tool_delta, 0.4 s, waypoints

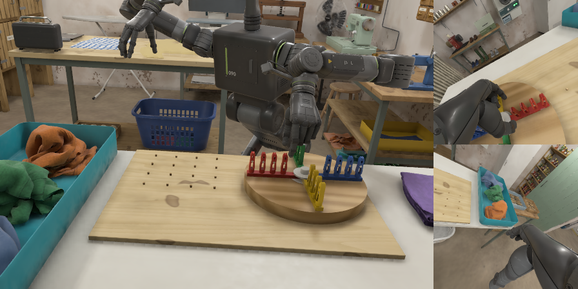R -245 237 1235, 0 100 0, -62 0 -78, 96, tips 15 -12 123, 21 106 124, 4 106 125, -13 107 122, -28 104 102. L 200 379 823, -16 99 -3, -5 3 100, 33, tips 15 -13 124, 15 -80 125, 6 -43 74, -10 -41 66, -21 -39 59. Base. Camera 510, 2 42 91, 100 -4 0

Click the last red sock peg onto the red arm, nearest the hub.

R500500500 L482533421500500500499t500500500i500500500m500500500r500500500l501500501 B500500500
